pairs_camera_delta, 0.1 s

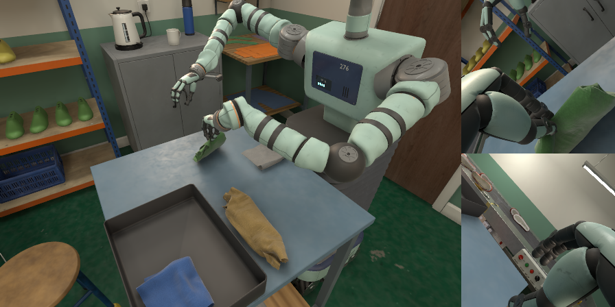R -177 -192 942, -29 94 16, -48 0 -88, 50, tips 13 8 105, 18 70 105, 4 71 105. L -67 -55 858, -16 66 73, 68 61 -41, 0, tips 14 -32 105, 18 -44 106, 5 -41 104. Base. Camera 576, -1 -80 -60

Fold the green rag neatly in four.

R: position x=+0 y=+0 z=+0 grip=-1 thumb thumb_x=+0 thumb_y=+0 thumb_z=+0 index index_x=+0 index_y=-1 index_z=+0 middle middle_x=+0 middle_y=-1 middle_z=+0 | L: position x=-3 y=-10 z=-11 rotation rx=+0.6 ry=-1.3 rz=+0.1 thumb thumb_x=+2 thumb_y=-29 thumb_z=-14 index index_x=-2 index_y=+20 index_z=-10 middle middle_x=-1 middle_y=+6 middle_z=-3 | base forward=+0 left=+0 turn_left=+0.0
